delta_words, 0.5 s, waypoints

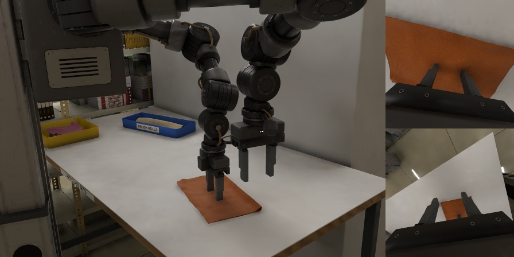R 133 353 797, 0 100 1, -93 1 -36, 55. L 45 500 1008, 0 100 0, 36 0 -93, 54. Base. Camera 514, -1 29 96, 100 4 0

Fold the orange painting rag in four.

R right 1 tipaway 0 close 1 L down 2 tipaway 0 close 5 B500500500
